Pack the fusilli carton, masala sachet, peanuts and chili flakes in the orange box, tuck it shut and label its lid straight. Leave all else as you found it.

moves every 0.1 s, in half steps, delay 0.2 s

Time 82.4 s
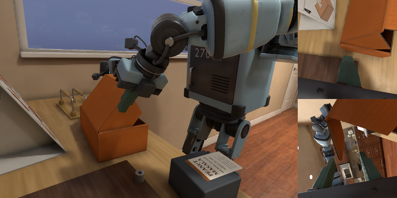C517 R479534434555500416502600501050e487534548 L482543362455585527582527550000e583480346

hold
R500496498
hold
hold
hold
R483496531502492517500
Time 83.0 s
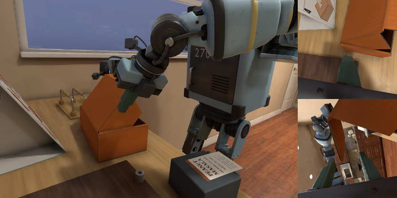C517 R479533434555500416502600501050e487534548 L482543362455585527582527550000e583480346

R467488558502486535500
R470468551502482548500
R488454526502478554500
R500442508503478558500
R505440497503478558500
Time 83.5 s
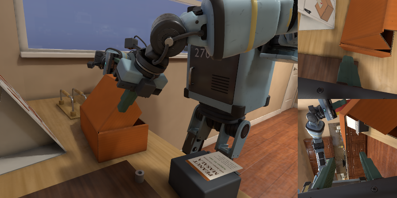C517 R474529443561516422475597501050e483527551 L482543362455585527582527550000e583480346

R506448483503478558500e467442466
R507462471504478556500e469446454
R508476455504478556500
R511488441504478556500 L494502501498504502500
R511494431503478558500 L470512508486524507500
